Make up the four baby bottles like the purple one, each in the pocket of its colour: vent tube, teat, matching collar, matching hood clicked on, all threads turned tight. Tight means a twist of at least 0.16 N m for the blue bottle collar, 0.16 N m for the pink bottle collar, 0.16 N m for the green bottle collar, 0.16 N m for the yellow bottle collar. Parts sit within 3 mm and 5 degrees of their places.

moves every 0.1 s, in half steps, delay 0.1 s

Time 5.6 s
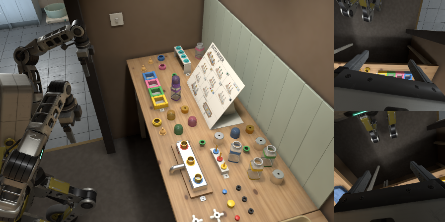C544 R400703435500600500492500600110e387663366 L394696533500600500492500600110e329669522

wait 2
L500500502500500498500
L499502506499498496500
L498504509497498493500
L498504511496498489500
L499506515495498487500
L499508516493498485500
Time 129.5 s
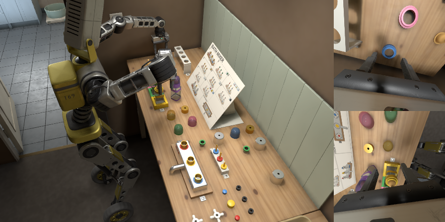C544 R492732522500600500420500440064e491649456 L479754662500600500406500467066e420682625

R517582472500506500500e520546490
R508568486e520548498
R503550495500502498500e515540501
R500530500e510530498
R500512500e507522495
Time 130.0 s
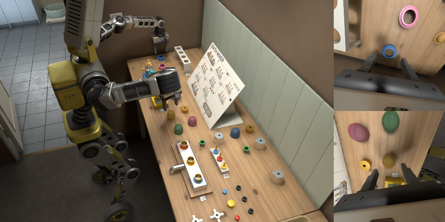C544 R496750517500600500418500443064e494659454 L479754662500600500406500467066e420682625

R500502500e503512495
hold
hold
hold
hold
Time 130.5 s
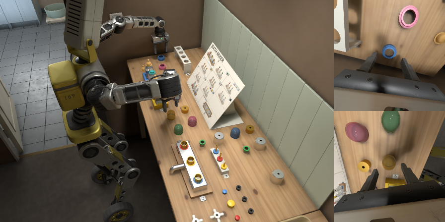C544 R496751517500600500418500443064e495662453 L479754662500600500406500467066e420682625

R502516500
R502532500
R502548500
R502554500e511548506
R502548500e510548500
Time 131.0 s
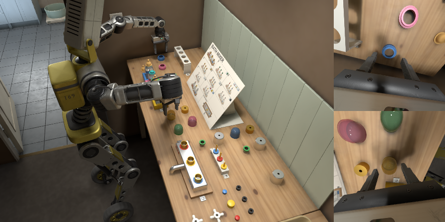C544 R496760517500600500418500443064e497668455 L479754663500600500406500467066e420682625

R502534500
R500518502
R498508500500500500478
R500502500
hold
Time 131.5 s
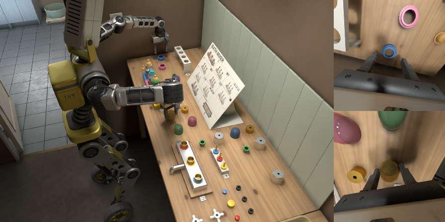C544 R496766517500600500418500443046e498672456 L479754663500600500406500467066e420682625

hold
R500498500
R500492500500500500495
R500482500
R500456500
R498430500
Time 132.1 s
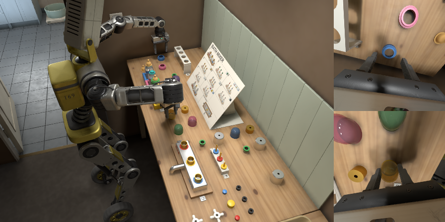C544 R496764517500600500418500443045e498671455 L479754662500600500406500467066e420682625

R497400505
R494380511
R484374525e480436500
R473380540e480438522
R459402565e485448552
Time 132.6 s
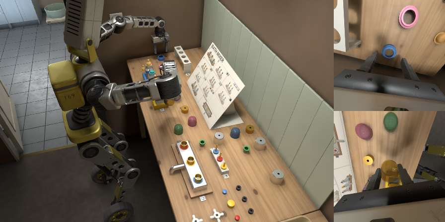C544 R494733521501600500418501443045e493655453 L479754662500600500406500467066e420682625

R449428583e488460576
R447466587e490476585
R454496578
R467516553
R481524528
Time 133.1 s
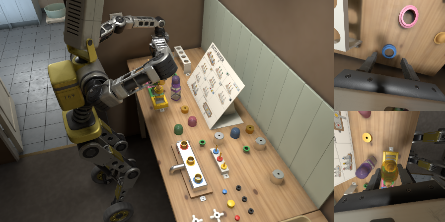C544 R481721541500600499418500443045e490649473 L479754663500600500406500467066e420682625

R494520511
hold
R500502500
hold
hold
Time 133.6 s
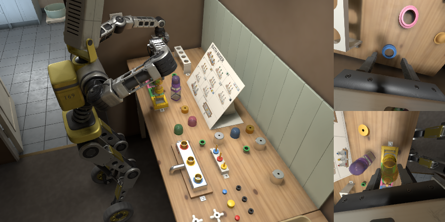C544 R479724543500600500418500443045e490650475 L479754662500600500406500467066e420682625

hold
hold
R500514500
R500528502500500500490
R500538502
R500540500
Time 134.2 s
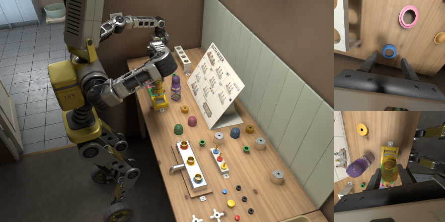C544 R480729544500600500418500443045e491653476 L479754663500600500406500467066e420682625

R500534500
R500524500
R500518500
R500520500
R500526500
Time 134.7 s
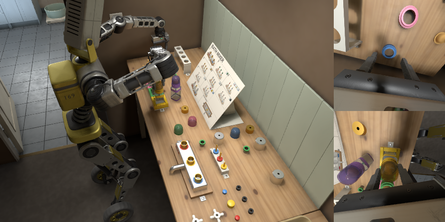C544 R480735543500600500418500443046e492655477 L479753662500600500406500467066e420682625

R500534500
R500536500
hold
hold
hold
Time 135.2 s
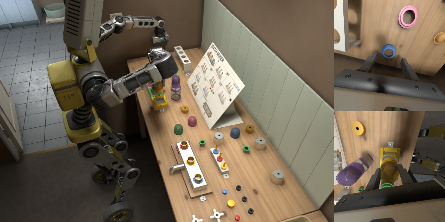C544 R480736544501600500417501444047e492656477 L479753662500600500406500467066e420682625

hold
R500514500
R500502500
R500492500
R500486500
R500486500
hold
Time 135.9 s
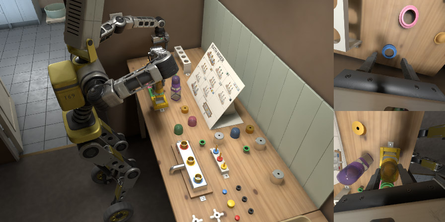C544 R480735544500600500418500443046e492655477 L479754663500600500406500467066e420682625

hold
hold
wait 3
L500514500
R500502500 L500530502
R500508500 L500546502
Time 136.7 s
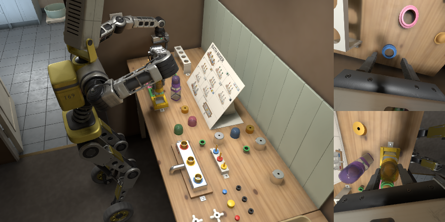C544 R480734543500600500418500443046e492655477 L479756663500600500406500467066e421684624

R500512500 L502552500
R500510500 L500546500
R500506500500500500514 L500532500
L500518500
L500508500500500500479
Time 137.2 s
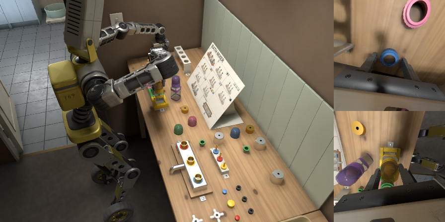C544 R480736543500600500418500443060e492656477 L479766663500600500406500467066e424691622

hold
L502500500
hold
R500498500 L500498500
R500488500 L498488500500500500494
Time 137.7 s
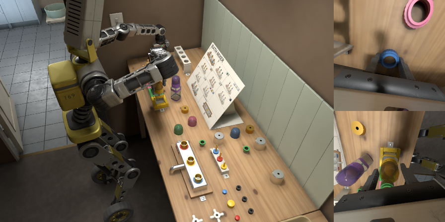C544 R480736543500600500418500443060e492656477 L479767663500600500406500467049e424692621

R500472500 L500474500
R500446500 L500448500
R501422496 L500424498
R506402477 L500398490500504500500e471430518
R513394451 L500382478500508500500e468422516
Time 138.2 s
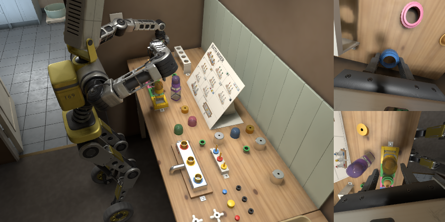C544 R480723543500600500418500443060e490648472 L479754662500600500406500467049e419680626

R523412418 L499380462500512500500e468422512
R531438394 L498386445498514500500e465428507
R534460380 L499396429498516500500e466434502
R535476373 L498408415500516500500
R537492371 L499424400500518500500
